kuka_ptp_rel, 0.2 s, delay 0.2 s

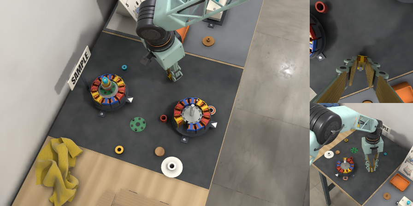R joints -4 59 74 -11 54 -43, 943 14 47, -11 -17 -98, 81 -58 1, 26. Torso joints 165. Camera 731 649 1131, 19 -41 -89, -94 -33 -5

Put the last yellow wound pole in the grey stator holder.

PTP_REL {A1 2.82, A2 -0.85, A3 3.34, A4 12.71, A5 -5.18, A6 -12.82}
GRIP(15.4)
